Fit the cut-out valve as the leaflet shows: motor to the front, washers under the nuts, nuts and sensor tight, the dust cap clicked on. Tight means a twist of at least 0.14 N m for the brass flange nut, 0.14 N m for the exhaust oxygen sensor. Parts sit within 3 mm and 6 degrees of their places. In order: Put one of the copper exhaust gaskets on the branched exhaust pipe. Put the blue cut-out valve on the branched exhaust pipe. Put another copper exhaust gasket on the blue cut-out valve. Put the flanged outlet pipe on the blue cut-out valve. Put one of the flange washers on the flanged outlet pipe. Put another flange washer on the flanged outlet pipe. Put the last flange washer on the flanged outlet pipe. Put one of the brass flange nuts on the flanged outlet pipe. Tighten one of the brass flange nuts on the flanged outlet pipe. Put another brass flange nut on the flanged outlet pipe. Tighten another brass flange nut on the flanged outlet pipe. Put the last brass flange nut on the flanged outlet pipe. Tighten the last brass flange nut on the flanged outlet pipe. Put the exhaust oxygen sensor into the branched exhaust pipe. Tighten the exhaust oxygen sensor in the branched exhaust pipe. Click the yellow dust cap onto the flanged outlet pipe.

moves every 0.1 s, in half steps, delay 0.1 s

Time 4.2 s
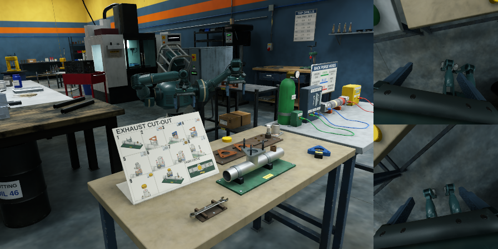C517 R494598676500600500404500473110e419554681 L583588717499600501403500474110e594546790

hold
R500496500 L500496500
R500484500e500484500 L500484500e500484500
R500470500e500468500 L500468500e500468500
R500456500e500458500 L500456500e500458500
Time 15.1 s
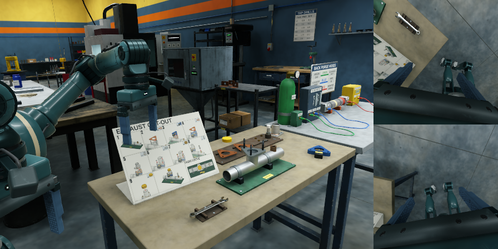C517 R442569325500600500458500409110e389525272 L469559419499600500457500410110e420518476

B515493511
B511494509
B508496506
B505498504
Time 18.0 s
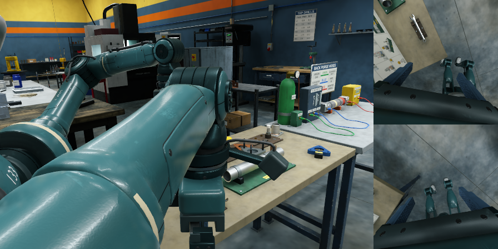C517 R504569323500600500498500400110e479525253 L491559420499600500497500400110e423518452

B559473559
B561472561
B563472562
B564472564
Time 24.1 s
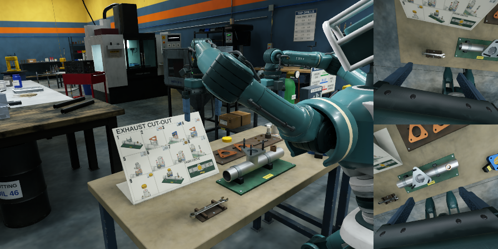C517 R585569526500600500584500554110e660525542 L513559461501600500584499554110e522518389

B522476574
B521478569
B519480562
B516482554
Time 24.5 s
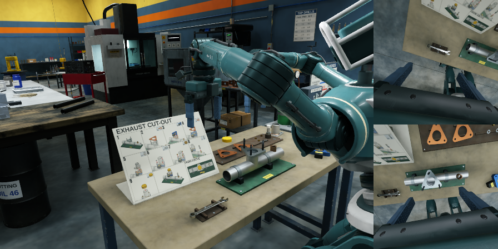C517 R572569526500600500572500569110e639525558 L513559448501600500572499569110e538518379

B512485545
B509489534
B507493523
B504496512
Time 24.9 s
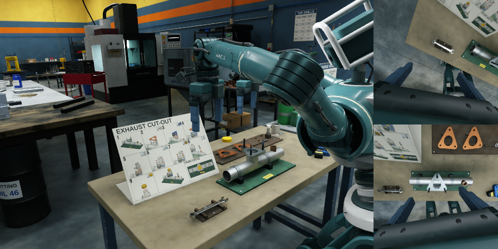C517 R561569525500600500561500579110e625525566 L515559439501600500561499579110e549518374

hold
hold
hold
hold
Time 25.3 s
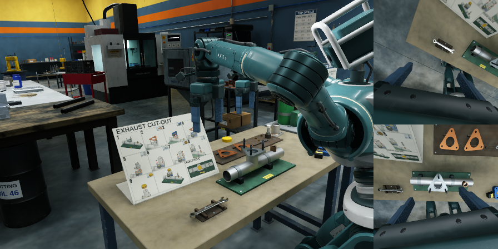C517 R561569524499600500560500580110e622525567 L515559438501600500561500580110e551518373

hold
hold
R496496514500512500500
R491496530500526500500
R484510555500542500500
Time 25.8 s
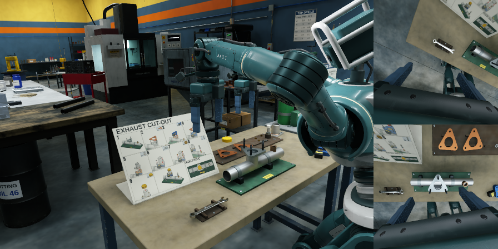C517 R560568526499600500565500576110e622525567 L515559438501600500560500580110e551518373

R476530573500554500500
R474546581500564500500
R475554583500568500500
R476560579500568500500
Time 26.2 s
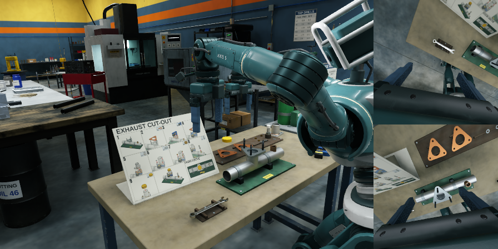C517 R556574540499600500587501549110e624528570 L515559438501600500560500580110e551518373

R476564575502568500500e498522510
R478570571502566500500
R478574567502566500500
R482580563500568500500
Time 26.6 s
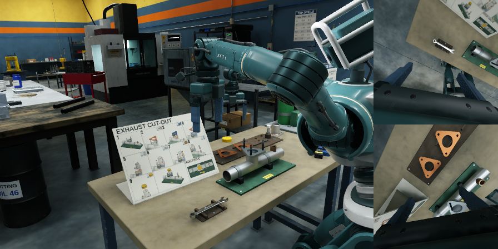C517 R550589558500600500600500494110e624534573 L515559438501600500560500580110e551517373

R484582557500568500500
R485586548502568500500
R487590538502566500500
R491592528500564502500
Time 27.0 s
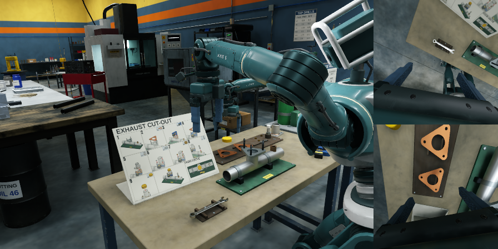C517 R546607569501600500584499446110e621543574 L515559438501600500560500580110e551517373

R493586520500558502500
R496568510500542500500
R498544502502524500500e492512494
R500522500
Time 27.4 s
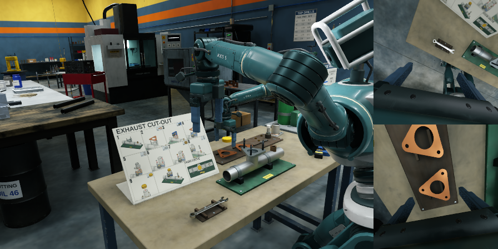C517 R545624573500600499559499419110e618552574 L515559438501600500560500580110e551517373

R500504500
hold
hold
R498518502498500502500
R496534504
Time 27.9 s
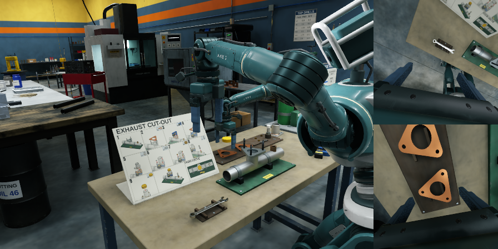C517 R545626573500600500557500418110e618552573 L515559438501600500560500580110e551518373

R498542506
R498538504
R498530502500500502500
R498522500
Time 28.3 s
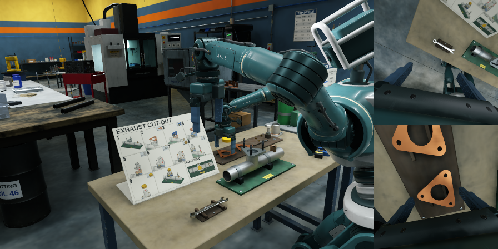C517 R544633574499600499557500418110e617557573 L515559438501600500560500580110e551518373

R500512502
hold
hold
R500500500500500500482
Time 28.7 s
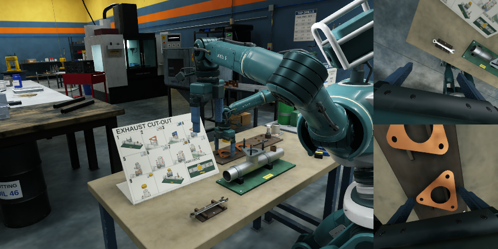C517 R544636574499600499557500418110e617558573 L515559438501600500560500580110e551518373

hold
hold
hold
hold
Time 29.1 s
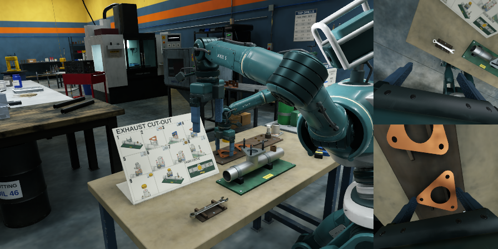C517 R544636574499600499557500418095e617558573 L515559438501600500560500580110e551518373

hold
R500490500
R500476498
R500456498
R502440492500498500500
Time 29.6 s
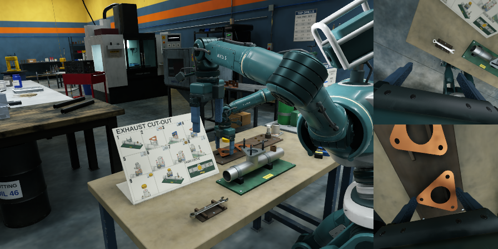C517 R544633574499600499557500418095e617557573 L515559438501600500560500580110e551518373

R509424480
R515414466500498500500
R519412453
R522416443498498498500
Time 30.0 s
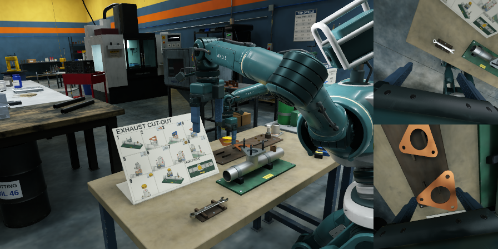C517 R547617569498600499558501419095e620548575 L515559438501600500560500580110e551518373

R528424437
R530430431500498498500e518448495
R532436425500498500500
R532442421500498500500
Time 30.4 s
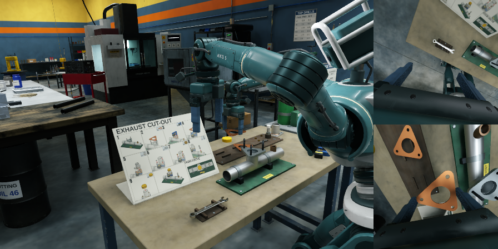C517 R553600555499600499559500419095e625537575 L515559438501600500560500580110e551518373

R534448419500498498500
R535454413498496498500
R537464411
R537474413
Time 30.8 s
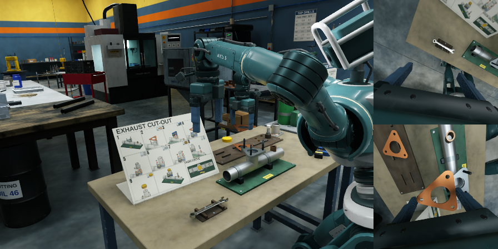C517 R560590537499600499561500421095e627529573 L515559438501600500560500580110e551518373

R532494423500498500500e491476480
R524514439
R513526466
R506526488
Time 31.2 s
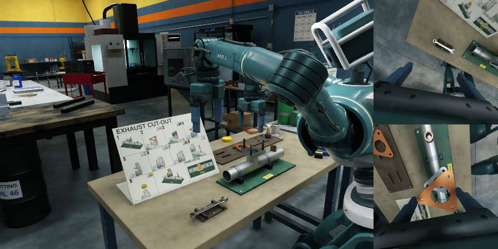C517 R566590522499600499562500421095e626524569 L515559438501600500560500580110e551518373

R502516498
hold
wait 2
R500500502
R498504504
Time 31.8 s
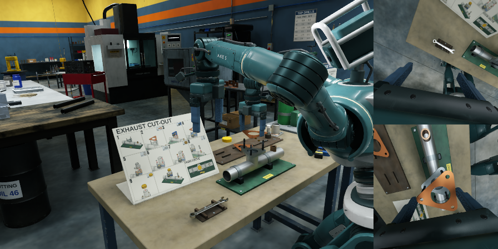C517 R567593521499600499562500421095e624525569 L515559438501600500560500580110e551518373

R498506506
R498508506
R500510504500498500500
R500512502
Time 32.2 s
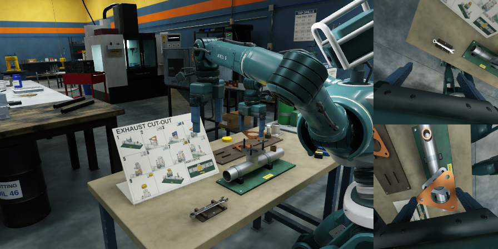C517 R566594522499600499561500421095e625526569 L515559438501600500560500580110e551518373

R500512500
R500510500
R500510500
R500510500
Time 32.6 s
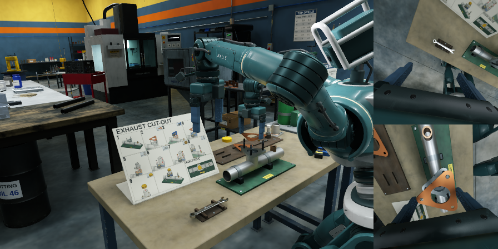C517 R566597522499600499562500422095e624527570 L515559438501600500560500580110e551518373

R500510500
R500510500
R500512500
R500512500
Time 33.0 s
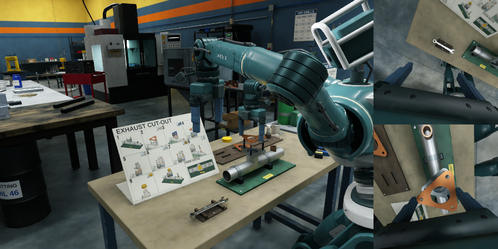C517 R566598522499600499562500422095e624528570 L515559438501600500560500580110e551518373

R500510500
R500510500
R500510500
R500510500
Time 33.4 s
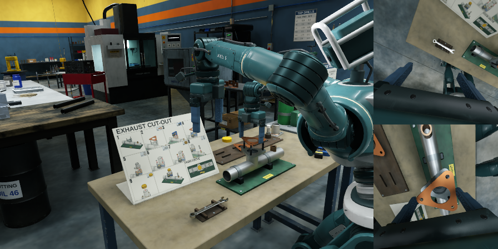C517 R566601522499600499562500422095e623530570 L515559438501600500560500580110e551518373

R500510500
R500512500
R500512500
R502512500
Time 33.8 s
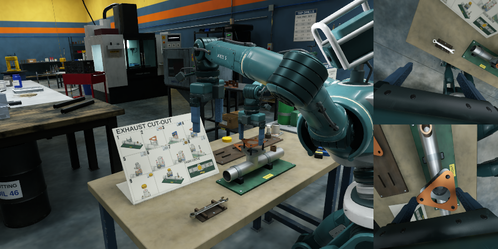C517 R566604522499600499562500422095e622531570 L515559438501600500560500580110e551518373

R502510500
R500510500
R500510500
R500510500
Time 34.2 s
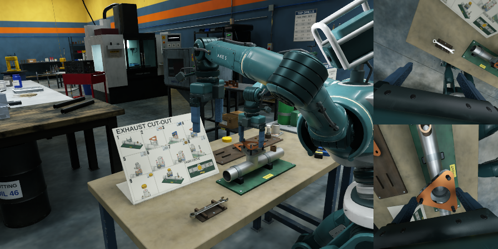C517 R567606522499600499562500422095e622532571 L515559438501600500560500580110e551518373

R500510500
R500510500
R500512500
R500512500
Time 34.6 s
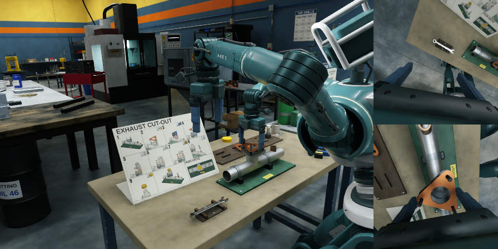C517 R566608522499600499562500422095e622533571 L515559438501600500560500580110e551518373

R500510500
R500510500
R500510500e496496496
R500510500e496496496
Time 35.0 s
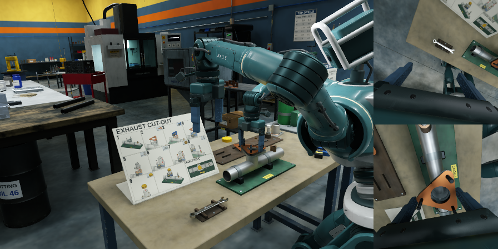C517 R566611522499600499562500422095e621534571 L515559438501600500560500580110e551518373

R500510498e496504498
hold
hold
R500500500 L500500500
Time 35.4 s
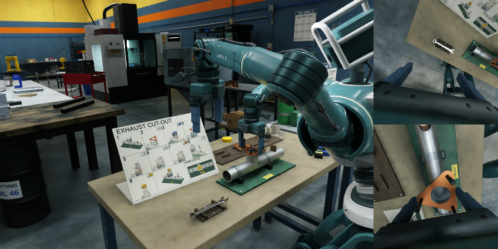C517 R566613522499600499562500422095e620534570 L515559438501600500560500580110e551518373

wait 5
R500500500500500500509
hold
hold
hold
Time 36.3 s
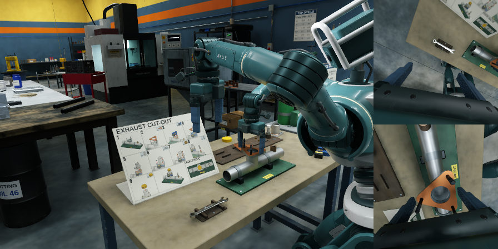C517 R566613522499600499562499422104e620534570 L515559438501600500560500580110e551518373

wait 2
R500484500
R502464500
R502442500
R506430504500500500506
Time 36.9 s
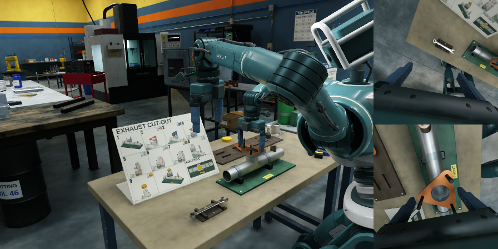C517 R567609522499600499562500422104e621533570 L515559438501600500560500580110e551518373

R531442517
R561464530500502500500
R583482539
R593492545500502500500e593494539
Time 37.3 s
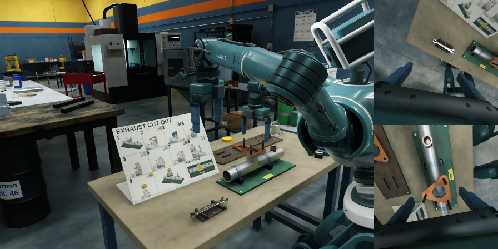C517 R573598526499600499562500421110e630528574 L515560438501600500560499580110e551518373

R595500547
R597504547500502498500
R597508547
R597512547502502498500
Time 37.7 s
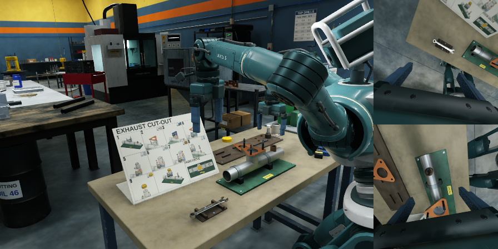C517 R593597535499600499561500421110e652529582 L515559438501600500560499580110e551518373

R597514547502504498500e620536512
R597514547
R595516547
R589518545500502498500
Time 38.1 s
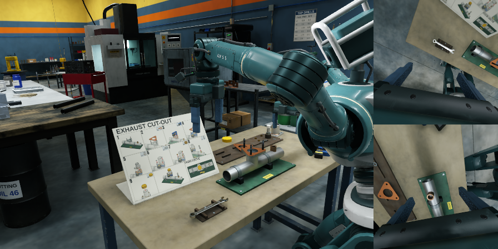C517 R614599546499600500559500419110e678537586 L515560438501600500560499580110e551518373

R559514530
hold
hold
hold
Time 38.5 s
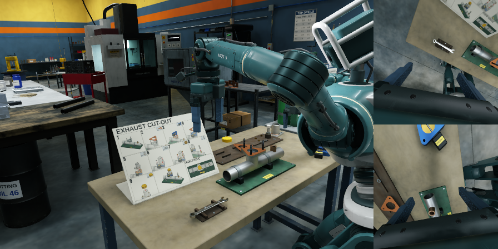C517 R627602552499600499558500419110e696548583 L515559438501600500560500580110e551518373

hold
R508492514
R519486529
R538492551500502500500
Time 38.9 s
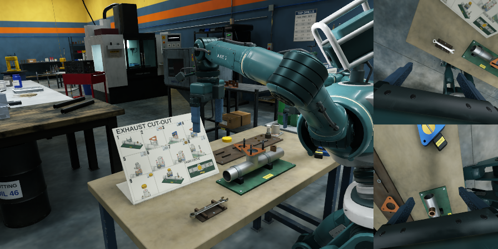C517 R627601553500600500558500419110e697549582 L515559438501600500560500580110e551518373

R554504568
R570516570
R582526564500502498500
R592538549
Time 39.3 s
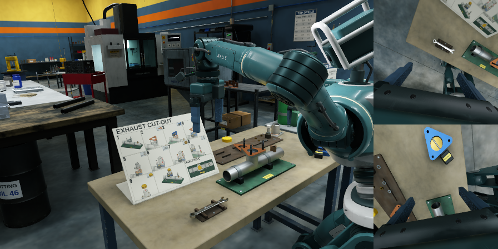C517 R638602566499600499558500418110e712561574 L515559438501600500560499580110e551518373

R597546535502502498500e579558406
R597554519502502498500e579526396
R592560507502502498500e569500394
R580566502502502498500e555496402
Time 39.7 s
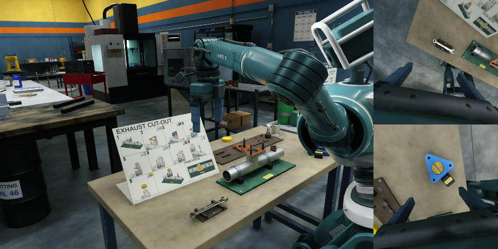C517 R658611574500600499556499417110e729573555 L515559438501600500560499580110e551518373

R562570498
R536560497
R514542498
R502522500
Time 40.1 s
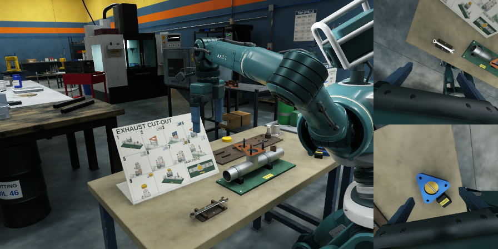C517 R671625574500600500555500417110e737572538 L515559438501600500560499580110e551518373

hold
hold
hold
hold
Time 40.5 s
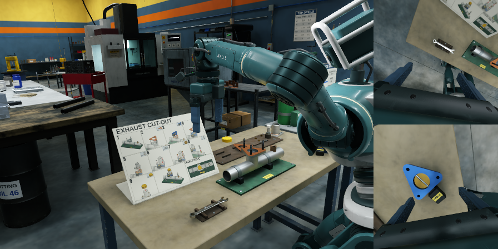C517 R671628574500600500555500417110e737572538 L515559438501600500560500580110e551518373

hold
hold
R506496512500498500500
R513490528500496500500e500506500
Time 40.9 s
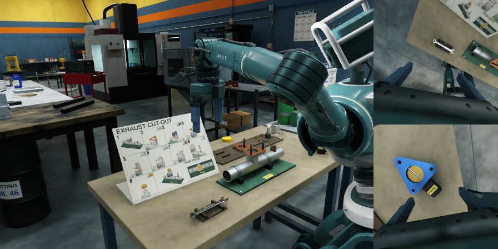C517 R671628574501600500555500417110e737572538 L515559438501600500560500580110e551518373

R523494545500492502500e498506500
R528500555500490502500e498502504
R525508547500490502500
R515510534
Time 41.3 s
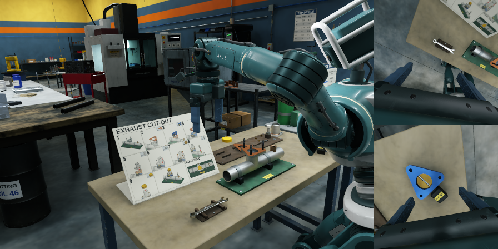C517 R675627582500600500560500420110e737572538 L515559438501600500560500580110e551518373

R508508516500498500500
hold
hold
R500500500
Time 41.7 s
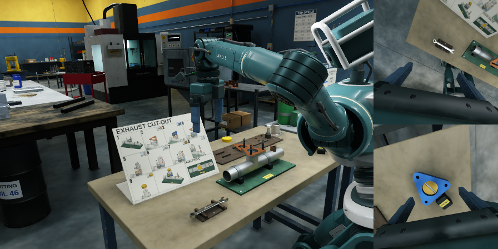C517 R678628587499600500562500422110e737572539 L515559438501600500560500580110e551518373

hold
R504500508502498500500
R506498514
hold
hold
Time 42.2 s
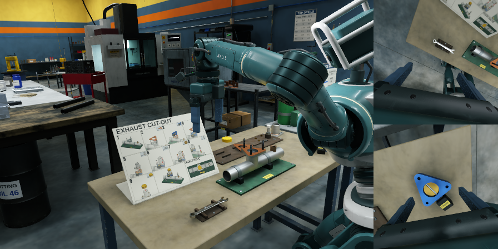C517 R678628588499600501563501422110e737572539 L515559438501600500560500580110e551518373

R500500500
hold
R500502500
R500512500
R502526502e498508500
R502536502
